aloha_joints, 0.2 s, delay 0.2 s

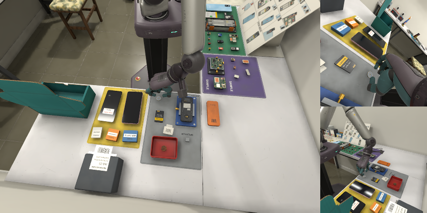R joints -23 41 -12 104 -32 55 135, 478 -10 28, 0 0 -100, -16 -99 0, 14, tips 17 26 106, 17 68 107, 6 43 74, -10 40 66, -22 39 60. Torso joints 638. Base. Camera 827 -23 609, -46 2 -89, 7 100 -1
[-0.409, 0.711, -0.214, 1.813, -0.556, 0.968, 2.357, 0.15, 0.017, 0.026, 0.106, 0.017, 0.068, 0.107, 0.006, 0.043, 0.074, -0.010, 0.040, 0.066, -0.022, 0.039, 0.060, 0.638, 0.000, 0.000, 0.000]

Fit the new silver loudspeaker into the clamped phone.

[-0.411, 0.749, -0.217, 1.813, -0.545, 0.945, 2.383, 0.16, 0.017, 0.026, 0.106, 0.017, 0.068, 0.107, 0.006, 0.043, 0.074, -0.010, 0.040, 0.066, -0.022, 0.039, 0.060, 0.638, 0.000, 0.000, 0.000]
